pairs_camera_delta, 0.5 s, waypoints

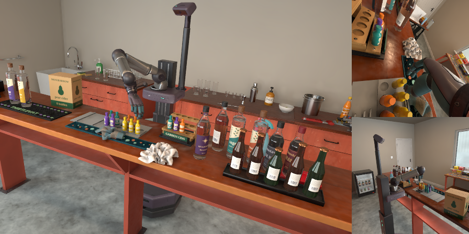R -230 -8 1501, -9 93 35, 55 34 -76, 28, tips 15 25 125, 24 68 125, 6 68 125, -10 40 66, -21 39 59. Base. Camera 674, 9 -93 -35

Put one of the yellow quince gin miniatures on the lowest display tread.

position x=-2 y=+27 z=+9 grip=+1 thumb thumb_x=+0 thumb_y=+0 thumb_z=+0 index index_x=+0 index_y=+0 index_z=+0 middle middle_x=+0 middle_y=+0 middle_z=+0 ring ring_x=+0 ring_y=+0 ring_z=-1 little little_x=+0 little_y=+0 little_z=+0 | base forward=+0 left=+0 turn_left=+0.0
